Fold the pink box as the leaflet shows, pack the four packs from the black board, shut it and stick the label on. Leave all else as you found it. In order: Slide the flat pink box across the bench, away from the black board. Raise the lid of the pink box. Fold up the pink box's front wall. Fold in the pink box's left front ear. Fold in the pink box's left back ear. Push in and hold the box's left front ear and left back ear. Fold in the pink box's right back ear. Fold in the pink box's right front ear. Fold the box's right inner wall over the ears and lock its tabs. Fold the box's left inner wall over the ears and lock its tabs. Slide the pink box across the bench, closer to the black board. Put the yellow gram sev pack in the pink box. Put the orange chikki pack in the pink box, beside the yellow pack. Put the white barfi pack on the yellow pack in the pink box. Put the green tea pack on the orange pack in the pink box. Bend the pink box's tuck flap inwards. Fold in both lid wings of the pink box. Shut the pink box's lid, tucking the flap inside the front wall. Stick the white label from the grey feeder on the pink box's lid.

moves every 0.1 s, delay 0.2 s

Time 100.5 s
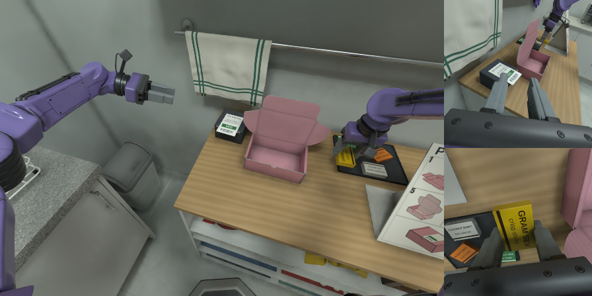C550 R595620346503599513403500525049e592517270 L457586377595531506507498400033e399559291

R416505522501503500500
R416505530
R417506534502500500500
R422510533502500500500e452517531
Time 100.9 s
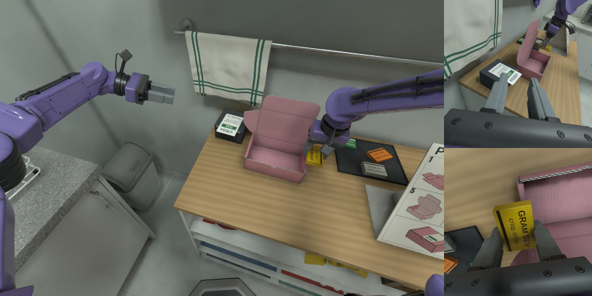C550 R570620347504599512405500531049e577513276 L457586378595531506507498400033e399559291

R430515530503500500500e457520529
R446524522
R462533516
R479540509
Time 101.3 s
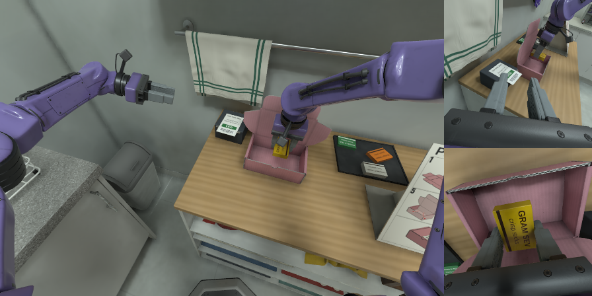C550 R546623357505599514405501531049e562517285 L457586377595531506507498400033e399559291

R490542505
R497538501
R499532500
R500521499
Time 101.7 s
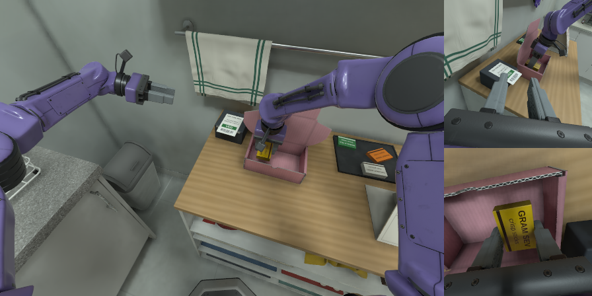C550 R536634361505599515405500531049e554525293 L457586377595531506507498400033e399559291

R500511500501500500513
R500504500
R500501500500500500500
hold
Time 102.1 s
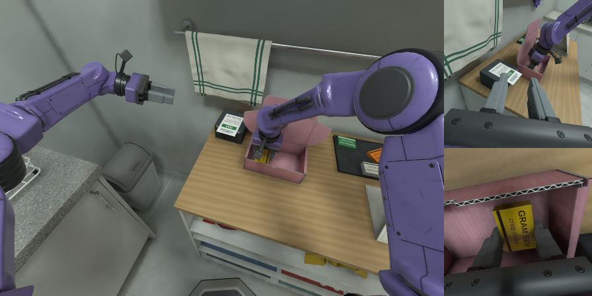C550 R536642361505599515405500531049e552529296 L457586377595531506507498400033e399559291

hold
hold
R500481500
R501463499
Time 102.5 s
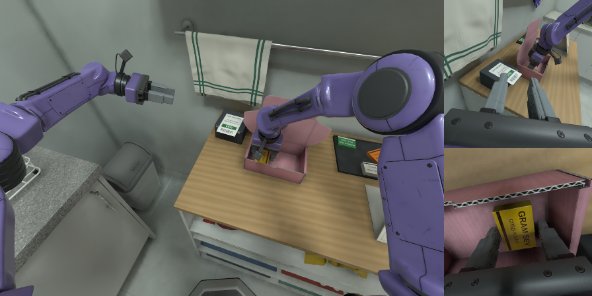C550 R536642361505599515405500531062e552529296 L457586377595531506507498400033e399559291

R503448498
R509446495500500500503
R522454490500501500500
R538465485e529475474
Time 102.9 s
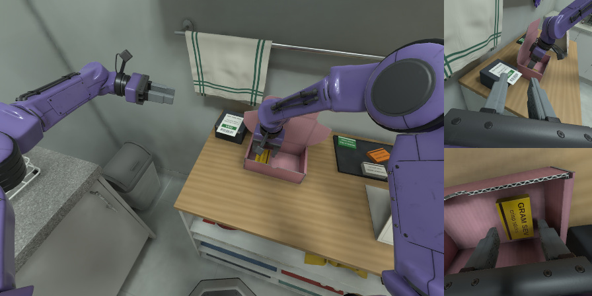C550 R536634361505599515405500531062e554525292 L457586377595531506507498400033e399559291

R556478478501502500500e537478472
R571488472501502499504e543481470
R580495468501503499500
R584498466501504499500
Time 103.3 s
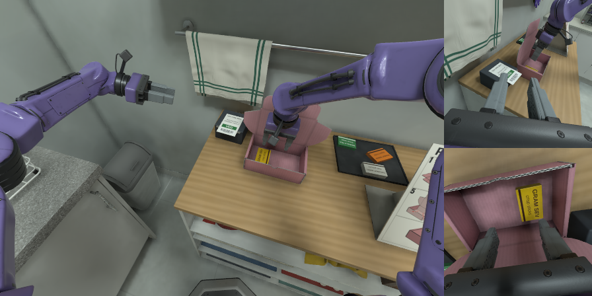C550 R543622358505599516405500532065e562516284 L457586377595531506507498400033e399559291

R585500470500508500500
R587501475500513499500
R586502483500521499500
R584504491502527497500e517503495
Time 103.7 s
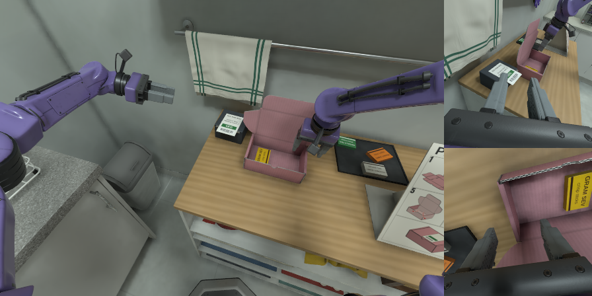C550 R567620349506598517406500535069e575512275 L457586377595531506507498400033e399559291

R574505499506533494500
R562506505510535490500
R553506512512536486500
R548504518513535484500
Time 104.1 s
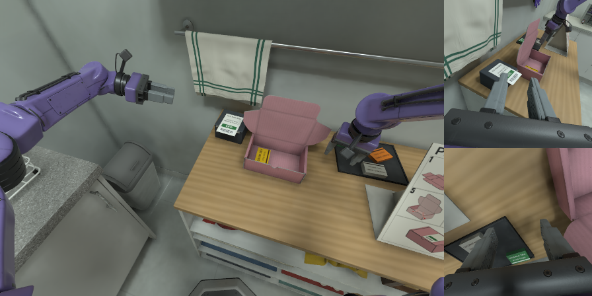C550 R596621344511598517418500557069e582512271 L457586377595531506507498400033e399559291

R554503523511533485500
R561503527508530488500
R567504528505525492500
R567506527503519495500
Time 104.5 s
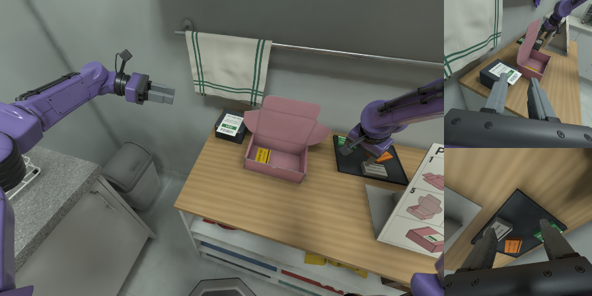C550 R610623347529593520442501581069e570515281 L457586378595531506507498400033e399559291

R565508525502512496500
R558509521502508497500
R542507515
hold
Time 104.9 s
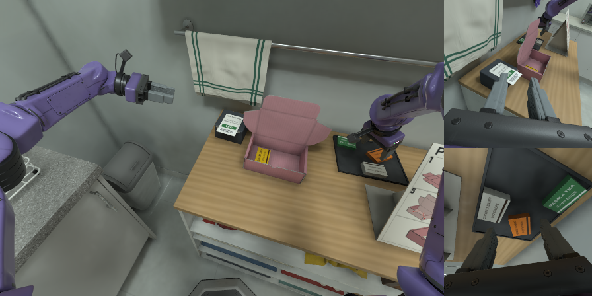C550 R632625356542589515466500594069e573525291 L457586377595531506507498400033e399559291

hold
hold
hold
hold
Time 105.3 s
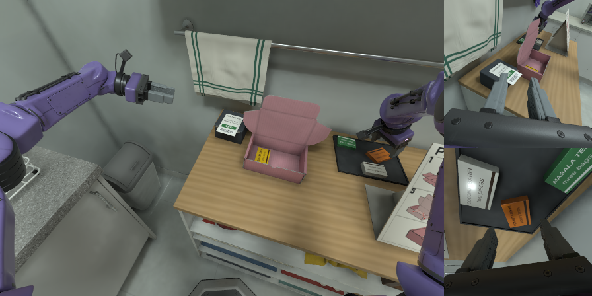C550 R643626360544589514470500595069e579531294 L457586377595531506507498400033e399559291

hold
hold
R500500501
R500500501
hold
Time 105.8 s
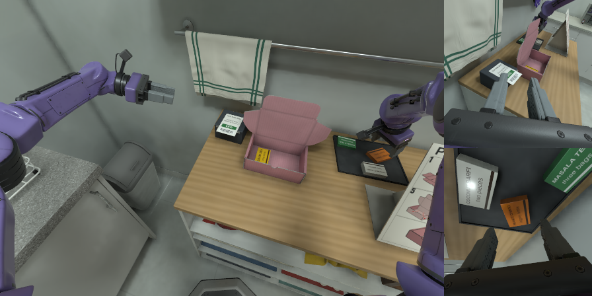C550 R643626360545588514470500595069e579531294 L457586377595531506507498400033e399559291

hold
hold
R505512502500500500497
R510523503
R513531504500500500497e515524509
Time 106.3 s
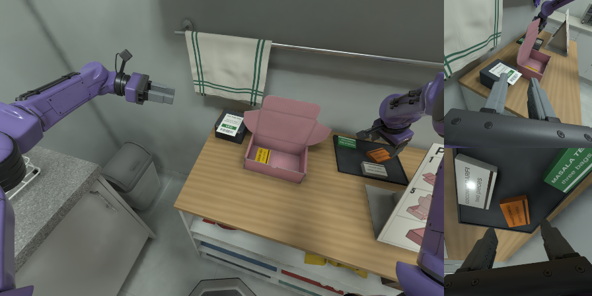C550 R643626360545588514470500595067e579532294 L457586377595531506507498400033e399559291

R514532504
R512529504500500500497
R510524503
R507516502500500500497
